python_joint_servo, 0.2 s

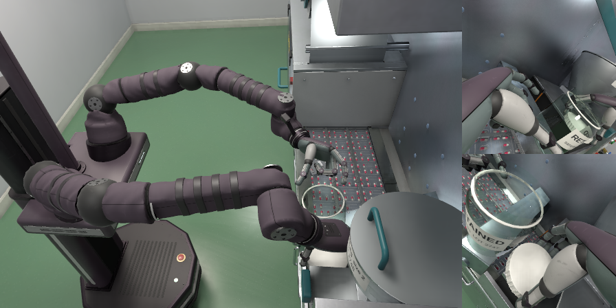R joints 26 55 51 50 -53 53 -13, 823 -343 1102, 6 -2 -100, 94 35 5, 95, tips 15 -13 141, 21 97 141, 4 97 141, -12 92 136, -27 96 121. L joints 8 73 50 48 20 22 -14, 826 -140 1128, -2 -97 -23, -99 5 -14, 69, tips 15 17 139, 15 -99 141, 7 -35 80, -9 -32 70, -23 -32 63. Torso joints 590. Camera 707 -741 1822, -14 70 -70, 99 11 -9
right.servo_j([0.455, 0.965, 0.892, 0.866, -0.932, 0.920, -0.229])
right.gripper.move(0.095)
right.move_thumb(0.015, -0.013, 0.141)
right.move_index(0.021, 0.097, 0.141)
right.move_middle(0.004, 0.097, 0.141)
right.move_ring(-0.012, 0.092, 0.136)
right.move_little(-0.027, 0.096, 0.121)
left.servo_j([0.132, 1.278, 0.880, 0.835, 0.350, 0.392, -0.247])
left.gripper.move(0.069)
left.move_thumb(0.015, 0.017, 0.139)
left.move_index(0.015, -0.099, 0.141)
left.move_middle(0.007, -0.035, 0.080)
left.move_ring(-0.009, -0.032, 0.070)
left.move_little(-0.023, -0.032, 0.063)
torso.move(0.590)

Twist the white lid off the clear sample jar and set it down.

right.servo_j([0.457, 0.963, 0.891, 0.870, -0.932, 0.917, -0.227])
right.gripper.move(0.102)
right.move_thumb(0.015, -0.017, 0.140)
right.move_index(0.021, 0.102, 0.141)
right.move_middle(0.004, 0.103, 0.141)
right.move_ring(-0.012, 0.099, 0.136)
right.move_little(-0.027, 0.101, 0.121)
left.servo_j([0.110, 1.253, 0.826, 0.776, 0.268, 0.505, -0.258])
left.gripper.move(0.055)
left.move_thumb(0.015, 0.009, 0.140)
left.move_index(0.015, -0.087, 0.141)
